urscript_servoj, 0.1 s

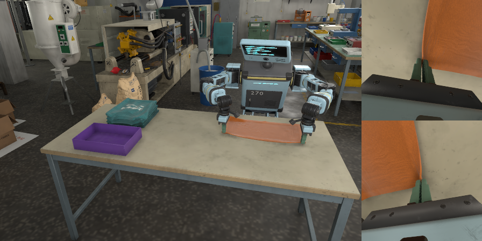R joints 126 32 -94 68 96 -92 -47, 628 -243 25, -8 2 -100, 99 -12 -9, 2. L joints 127 22 -97 54 99 -91 -59, 659 217 22, -9 -1 -100, -100 0 9, 5. Torso joints 296. Base. Camera 2094 -105 788, -87 -25 -43, -26 96 -3
servoj([2.2036, 0.5590, -1.6358, 1.1885, 1.6824, -1.5990, -0.8195]) # right
rq_move(249) # right
servoj([2.2153, 0.3913, -1.6907, 0.9393, 1.7222, -1.5942, -1.0277]) # left
rq_move(243) # left
set_torso([0.296])
set_base([0.000, 0.000, 0.0000])

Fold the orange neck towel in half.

servoj([2.2037, 0.5589, -1.6351, 1.1869, 1.6804, -1.5984, -0.8205]) # right
rq_move(252) # right
servoj([2.2159, 0.3883, -1.6895, 0.9323, 1.7212, -1.5966, -1.0391]) # left
rq_move(255) # left
